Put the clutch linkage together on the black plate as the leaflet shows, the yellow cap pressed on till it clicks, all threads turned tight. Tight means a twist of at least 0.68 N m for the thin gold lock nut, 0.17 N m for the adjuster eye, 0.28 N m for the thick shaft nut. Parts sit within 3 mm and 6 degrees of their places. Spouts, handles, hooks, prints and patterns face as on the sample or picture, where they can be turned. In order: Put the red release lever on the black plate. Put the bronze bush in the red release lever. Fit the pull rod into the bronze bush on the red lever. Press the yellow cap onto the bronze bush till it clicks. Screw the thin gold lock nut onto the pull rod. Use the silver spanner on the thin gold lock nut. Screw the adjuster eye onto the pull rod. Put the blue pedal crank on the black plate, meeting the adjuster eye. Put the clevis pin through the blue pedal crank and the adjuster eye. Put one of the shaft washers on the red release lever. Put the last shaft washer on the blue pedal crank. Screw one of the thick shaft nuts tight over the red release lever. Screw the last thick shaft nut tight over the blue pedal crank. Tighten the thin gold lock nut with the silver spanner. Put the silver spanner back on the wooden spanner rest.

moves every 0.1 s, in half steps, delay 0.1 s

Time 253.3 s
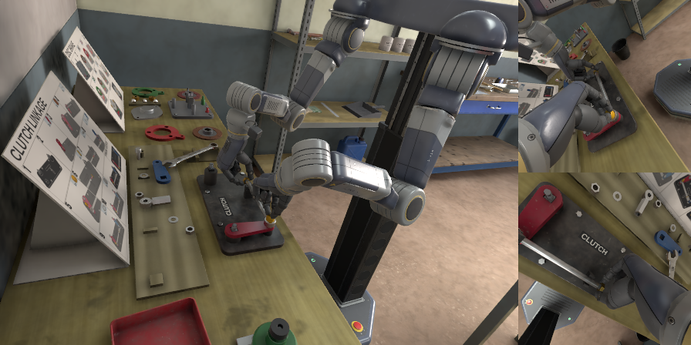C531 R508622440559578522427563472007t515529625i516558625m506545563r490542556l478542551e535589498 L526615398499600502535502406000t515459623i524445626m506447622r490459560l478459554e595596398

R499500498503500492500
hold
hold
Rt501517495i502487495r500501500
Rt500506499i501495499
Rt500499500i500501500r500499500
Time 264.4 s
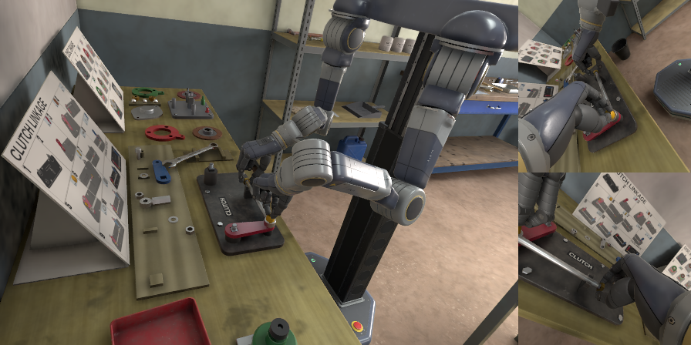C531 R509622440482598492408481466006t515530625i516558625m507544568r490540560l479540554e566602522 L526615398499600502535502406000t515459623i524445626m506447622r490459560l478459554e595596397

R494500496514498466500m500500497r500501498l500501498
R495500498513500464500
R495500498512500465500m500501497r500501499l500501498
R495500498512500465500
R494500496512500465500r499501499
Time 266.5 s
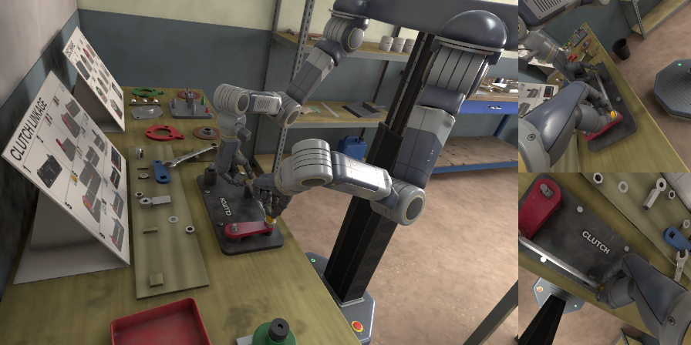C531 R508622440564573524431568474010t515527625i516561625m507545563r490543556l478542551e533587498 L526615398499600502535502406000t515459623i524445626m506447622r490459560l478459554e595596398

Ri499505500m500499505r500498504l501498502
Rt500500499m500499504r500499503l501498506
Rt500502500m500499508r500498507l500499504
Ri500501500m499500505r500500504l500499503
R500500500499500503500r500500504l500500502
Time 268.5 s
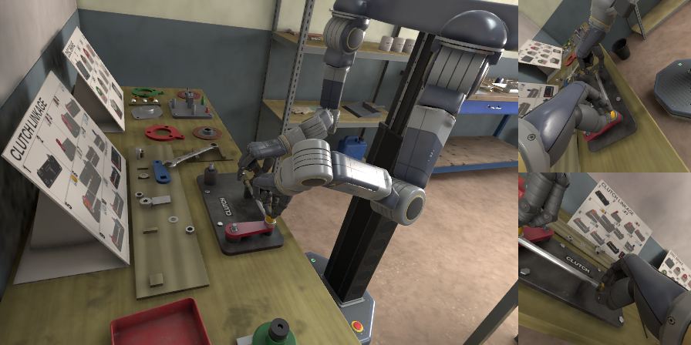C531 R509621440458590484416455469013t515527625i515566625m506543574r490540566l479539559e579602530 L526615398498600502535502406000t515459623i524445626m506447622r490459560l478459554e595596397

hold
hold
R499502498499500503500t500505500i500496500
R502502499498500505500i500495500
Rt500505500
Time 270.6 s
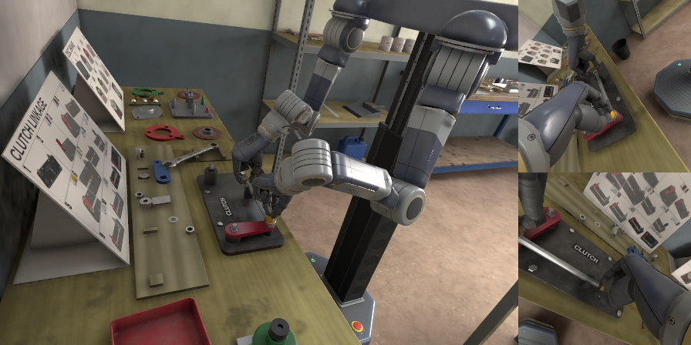C531 R509622440512599504407513465006t515530625i516559624m507544565r491541557l479541552e552599514 L526615398499600502535502406000t515459623i524445626m506447622r490459560l478459554e595596398

R492502497513498462500m500501498r499501499
R494502496513498462500
R494502496513500462500
R494502496515500463500r500502499l500501500
R494502496513500464500
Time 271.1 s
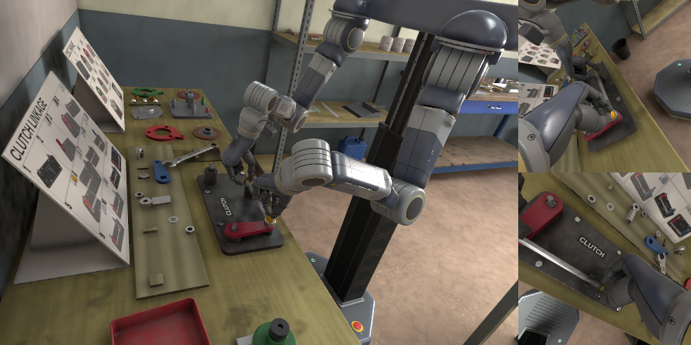C531 R508622440542589515416545468007t515530625i516559624m507545563r490542556l478541551e542594506 L526615398499600502535502406000t515459623i524445626m506447622r490459560l478459554e595596398

R495502498513500462500
R495504498512500465500
R497502497507500480500
hold
hold
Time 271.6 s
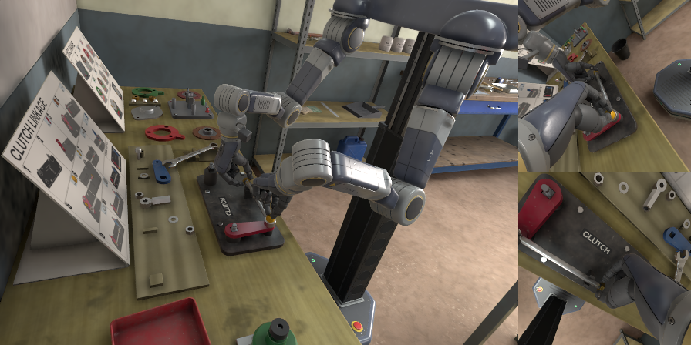C531 R508622440564573523431568474007t515530625i516559624m507545563r490543556l478542551e533587498 L526615398499600502535502406000t515459623i524445626m506447622r490459560l478459554e595596398

R500500500500500500500t502523492i502485495
Rt502518494i502489496
Rt501506499i501496499
Rt500499500i501500500
Rt500498500i500502500
Rt500497500i500503500
Rt500497500i500503500
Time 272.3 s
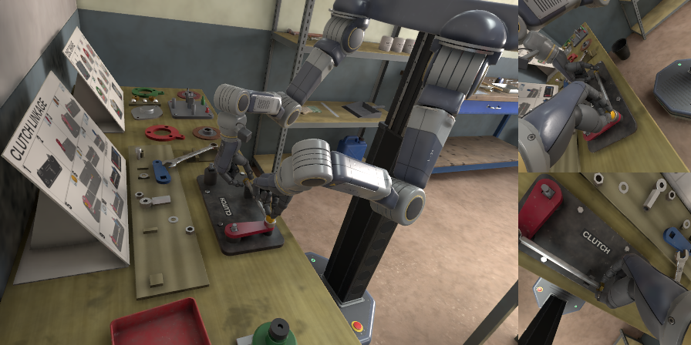C531 R508622440564574523431568473010t516528625i516561625m507545563r490543556l478542551e533587498 L526615398499600502535502406000t515459623i524445626m506447622r490459560l478459554e595596398

hold
R500500500i499502500m500499503r500498502l500499502
Rt500500499i499502500m500499507r500499504l500499503
Ri499502500m500499509r500498507l501498505
R500500500501500502500i499502501m500500505l500499503
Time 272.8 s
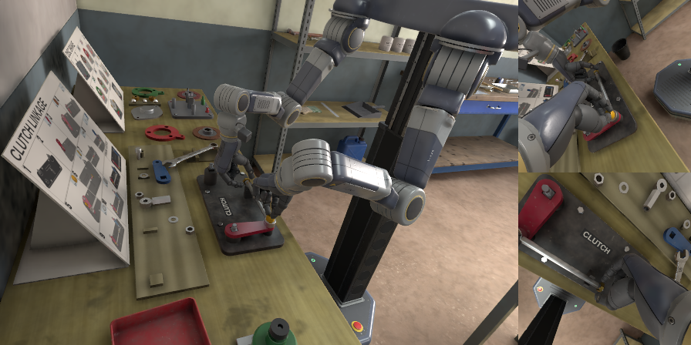C531 R508622440564573523432568474013t515526625i516565625m507544567r490542558l478541553e533587498 L526615398499600502535502406000t515459623i524445626m506447622r490459560l478459554e595596398

R500500500496500512500t499501500r500500504l501498504
R503498501491500525500m499500502r500500502e518520527
R508496503487500538500r500500502l501499503
R509496505482500546500
R510496504480500551500m500500502r500500502
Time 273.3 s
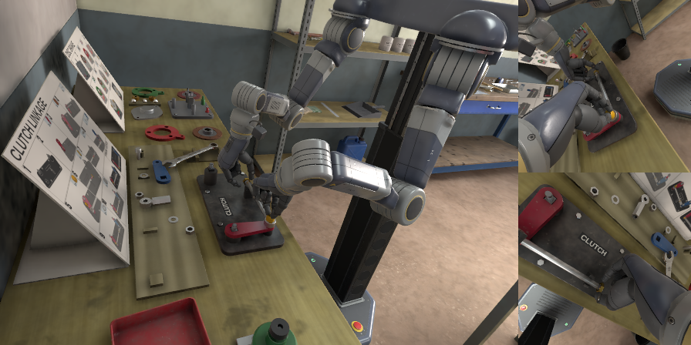C531 R508622440546587517418549469013t515527624i515567626m506543572r490541564l479539558e537591503 L526615398499600502535502406000t515459623i524445626m506447622r490459560l478459554e595596398

R510496503480500551500r500499501
R510498503482500551500
R510500504482502551500
R510500504481502553500
R508502503481500553500
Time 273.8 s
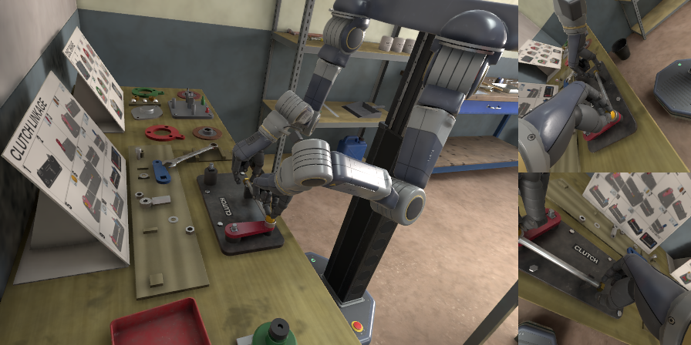C531 R509622440494600497406493465013t515527624i515567626m506543574r490540566l479539559e561602520 L526615398499600502535502406000t515459623i524445626m506447622r490459560l478459554e595596398

R508502503481500553500
R508504503482502551500
R508504503485500543500
R505506502490498532500
R503504501494500518500
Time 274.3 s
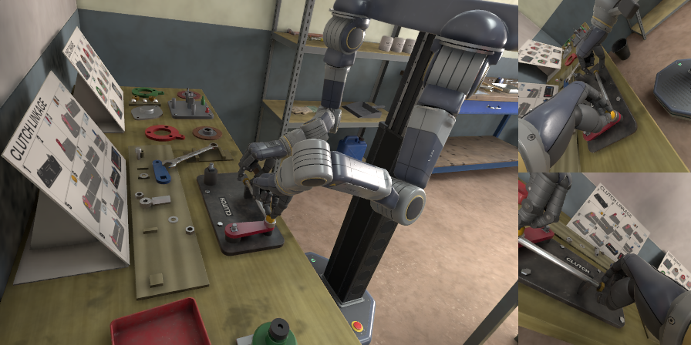C531 R510621440454587482419451469013t515527624i515567626m506543574r490540566l479539559e582601531 L526615398498600502535502406000t515459623i524445626m506447622r490459560l478459554e595596398

hold
hold
hold
R498500501500500504500t500505500i500494500
R500500500497500508500
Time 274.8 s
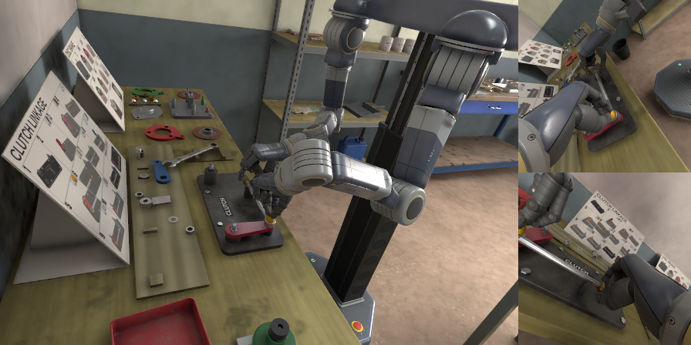C531 R510622440451585481420447470012t515528624i515566626m506543574r490540566l479539559e583601532 L526615398499600502535502406000t515459623i524445626m506447622r490459560l478459554e595596398

R502502499498500505500t501505500i501493500
Rt501500500i501493500
R497500499t501502499i501496499
Rt501509498i501491497m500500499
Rt501518495i502486494m500500497r500500497l500500498
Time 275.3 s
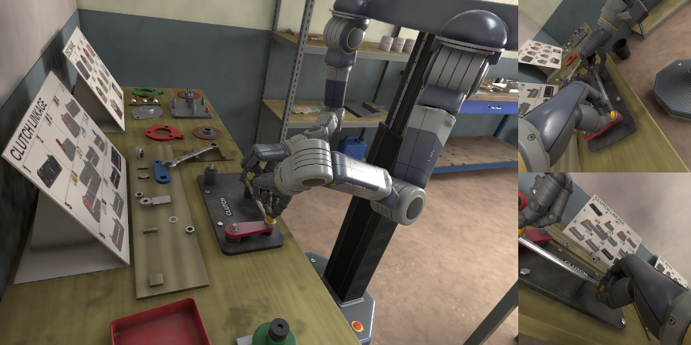C531 R510621440449584480422445471008t515529625i516559626m506543574r490540566l479539559e583601532 L526615398499600502535502406000t515459623i524445626m506447622r490459560l478459554e595596398

R500500500501500497500t502524492i503481492l501500497
R497498499505500485500m500500497r500500497
R493498499510500472500i504481492m500500497r500500497l501501497
R492496497513500464500t502521493m500500497r500500497
R492498497513500462500m500500497l500500498
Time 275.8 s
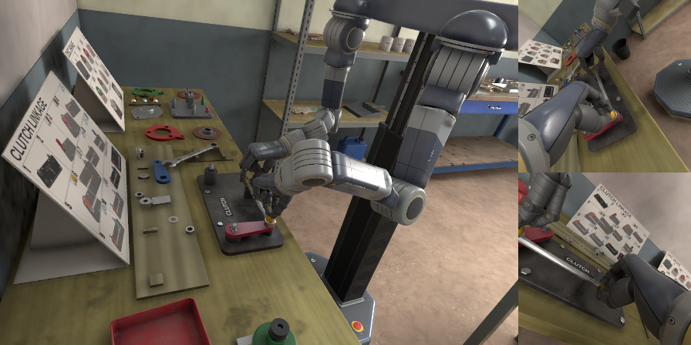C531 R509622440464592486413462468006t515530625i518558625m506544569r490540561l479540555e577602528 L526615398498600502535502406000t515459623i524445626m506447622r490459560l478459554e595596398

R494498496513498462500i501482493m500500497r500500497l500500498
R494498496515498463500
R495500493515500463500t502523492m500500497r500501497l500501498
R494500496515500462500
R494500496515500462500
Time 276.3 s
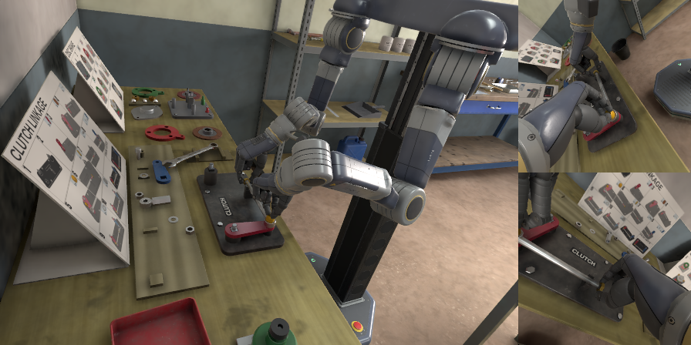C531 R509622440498600499406498465006t515530625i517558625m506544565r491541557l479540552e558601519 L526615398499600502535502406000t515459623i524445626m506447622r490459560l478459554e595596398

R494500496513500462500m500501498r499501499l500501499
R494500496513500462500
R494500496513498462500
R494502496513498462500r500502499
R494502496515500462500
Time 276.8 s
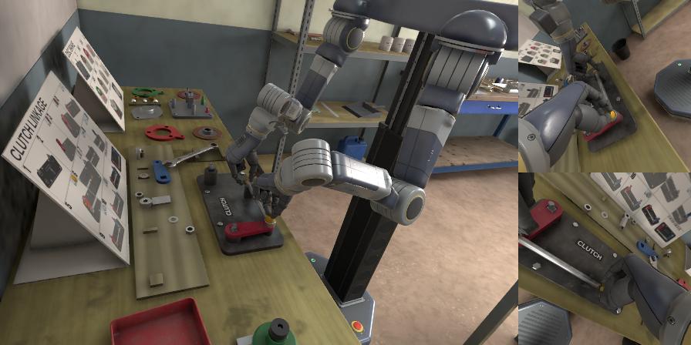C531 R508622440532594512412534466007t515530625i517558625m506545563r490542556l478541551e543596509 L526615398499600502535502406000t515459623i524445626m506447622r490459560l478459554e595596398

R494502496515500462500
R495502498513500462500
R495504498513500464500
R495504498512500467500
R498500496506500478500
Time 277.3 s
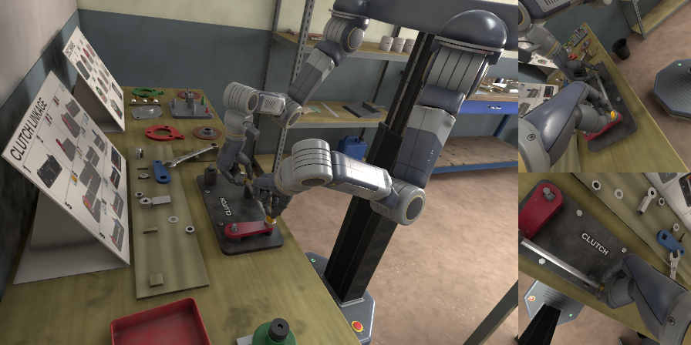C531 R508622440561576523429565473007t515530625i517558625m506545563r490543556l478541551e533588499 L526615398499600502535502406000t515459623i524445626m506447622r490459560l478459554e595596398

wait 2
R500500500500500500500
Rt502518494i501487495
Rt501506499i501495499
Rt500499500i500501500
Rt500498500i501502500
